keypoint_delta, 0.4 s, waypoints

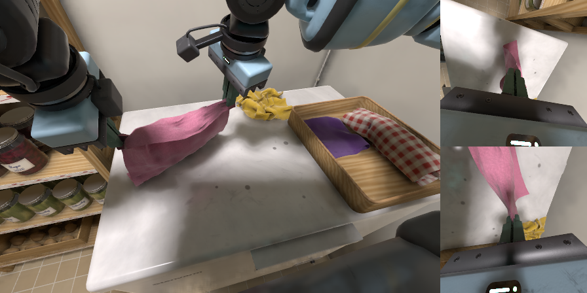R 20 217 336, -10 95 30, -55 -30 78, 2. L -178 214 211, -8 95 31, -24 -32 92, 2. Base. Camera 391, 0 74 67, 100 0 0

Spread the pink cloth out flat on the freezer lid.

R517459502489490529499489524 L500462530495488520492489529 B500500500
